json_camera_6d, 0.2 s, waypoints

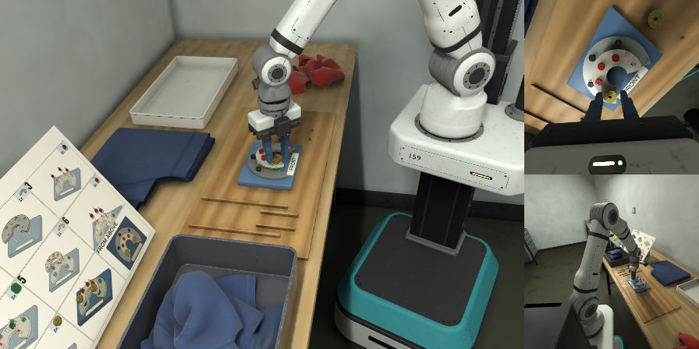R 34 -47 1103, 6 78 62, 88 -34 34, 31. Base. Camera 721, -6 -78 -62
{"arm": {"position": [0.034, -0.047, 1.103], "rotation": [-0.472, -0.525, 0.708, 0.880, -0.337, 0.336], "gripper": 0.031}, "base": [0.000, 0.000, 0.000]}

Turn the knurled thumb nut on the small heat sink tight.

{"arm": {"position": [0.033, -0.047, 1.103], "rotation": [-0.834, -0.298, 0.465, 0.548, -0.551, 0.630], "gripper": 0.031}, "base": [0.000, 0.000, -0.001]}
